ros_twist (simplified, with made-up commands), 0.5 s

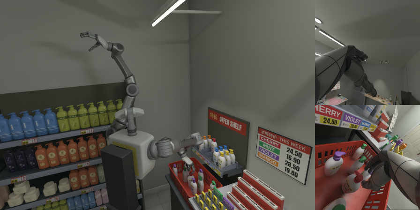R 566 -227 814, -5 -8 -100, -32 -94 9, 35, tips 14 25 134, 25 76 136, 7 76 135, -11 43 71. L 60 358 2043, -63 76 -17, 57 29 -77, 104, tips 9 10 133, 25 -112 135, 6 -113 135, -11 -113 131. Base. Camera -729 -760 1855, 81 54 -25, 54 -84 -7

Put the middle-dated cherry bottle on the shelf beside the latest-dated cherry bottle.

right_twist: {linear: {x: 0.018, y: 0.001, z: -0.072}, angular: {x: -0.02, y: -0.03, z: -0.18}}
right_gripper: {position: 0.021}
right_thumb: {thumb_x: 0.003, thumb_y: 0.017, thumb_z: 0.000}
right_index: {index_x: 0.000, index_y: -0.020, index_z: 0.000}
right_middle: {middle_x: 0.000, middle_y: -0.018, middle_z: 0.001}
right_ring: {ring_x: 0.000, ring_y: 0.000, ring_z: 0.000}
left_twist: {linear: {x: 0.001, y: 0.000, z: 0.000}, angular: {x: 0.00, y: 0.00, z: 0.00}}
left_gripper: {position: 0.104}
left_thumb: {thumb_x: 0.000, thumb_y: 0.000, thumb_z: 0.000}
left_index: {index_x: 0.000, index_y: 0.000, index_z: 0.000}
left_middle: {middle_x: 0.000, middle_y: 0.000, middle_z: 0.000}
left_ring: {ring_x: 0.000, ring_y: 0.000, ring_z: 0.000}
cmd_vel: {linear: {x: 0.000, y: 0.000}, angular: {z: 0.000}}
